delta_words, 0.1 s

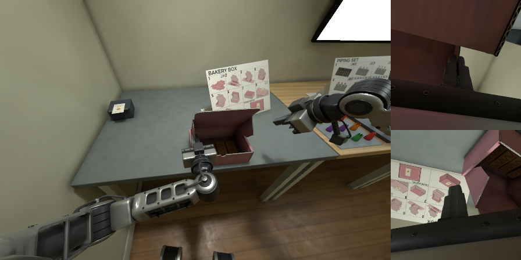R 291 298 347, -21 78 59, -70 30 -64, 0. L -4 384 349, -17 13 98, -98 4 -18, 2. Base. Camera 1297, 0 70 72, 100 0 0

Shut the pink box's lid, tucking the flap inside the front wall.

R left 8 up 18 away 10 tipaway 1 ccw 14 tipright 9 open 1 L right 0 tipaway 0 close 2 B500500500
